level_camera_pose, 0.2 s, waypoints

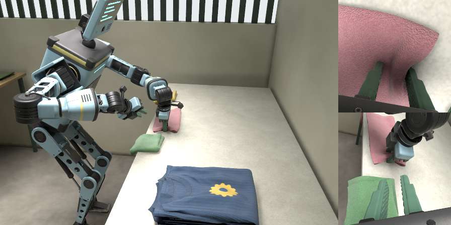R -124 561 1229, 47 54 69, 81 -58 -10, 20. L -15 723 1403, 4 98 19, -12 19 -97, 36. Base. Camera 1540, 0 41 91, 100 0 0
R469640557547554569581442490020 L496681601504598519488519403036 B500500500

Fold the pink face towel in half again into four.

L496681601504598519487520403036
